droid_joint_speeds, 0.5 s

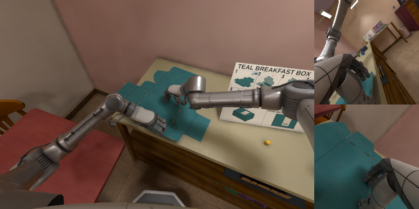R joints 63 41 -92 95 40 -31 38, 650 -44 19, 7 -3 -100, 58 81 2, 45, tips 14 21 134, 25 82 136, 6 82 135, -11 82 131. L joints 18 32 -32 117 88 -70 -60, 442 33 55, -1 -43 -90, 28 87 -41, 46, tips 13 -19 134, 25 -81 136, 6 -81 135, -11 -82 131. Torso joints 771. Base. Head 4 52. Camera 125 6 663, 61 4 -79, 7 -100 0

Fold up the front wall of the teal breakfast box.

[0.00, 0.00, 0.00, -0.01, 0.01, 0.00, 0.00, 0.55, 0.000, 0.000, 0.000, 0.000, 0.000, 0.000, 0.000, 0.000, 0.000, 0.000, 0.000, 0.000, 0.16, -0.12, 0.06, -0.13, -0.02, 0.11, -0.07, 0.57, 0.000, 0.000, 0.000, 0.000, 0.000, 0.000, 0.000, 0.000, 0.000, 0.000, 0.000, 0.000, -0.001, 0.000, 0.000, 0.000, 0.00, 0.00]
